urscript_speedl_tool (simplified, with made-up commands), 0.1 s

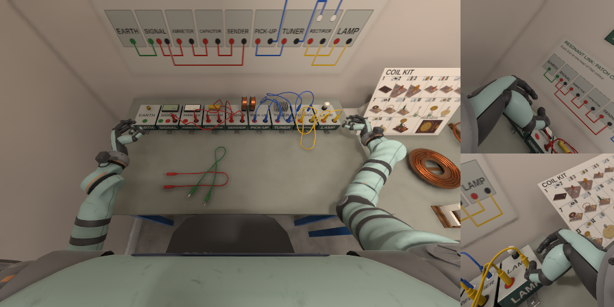R 497 507 463, -67 32 67, 71 0 70, 11, tips 15 23 91, 14 56 91, 5 36 62. L -291 377 329, 65 0 76, 76 1 -65, 11, tips 15 -23 90, 14 -57 91, 5 -37 62. Base. Head 0 55. Camera 577, 0 86 50, 100 0 0

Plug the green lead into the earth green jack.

right: speedl(in_tool([0.085, -0.052, -0.154, 0.00, 0.00, 0.00]), a=5)
right: rq_move(220)
right: set_thumb([0.000, 0.000, 0.000])
right: set_index([0.000, 0.000, 0.000])
right: set_middle([0.000, 0.000, 0.000])
left: speedl(in_tool([0.000, 0.000, 0.000, 0.00, 0.00, 0.00]), a=5)
left: rq_move(219)
left: set_thumb([0.000, 0.000, 0.000])
left: set_index([0.000, 0.000, 0.000])
left: set_middle([0.000, 0.000, 0.000])
set_base([0.000, 0.000, 0.00])
set_head([0.00, 0.00])
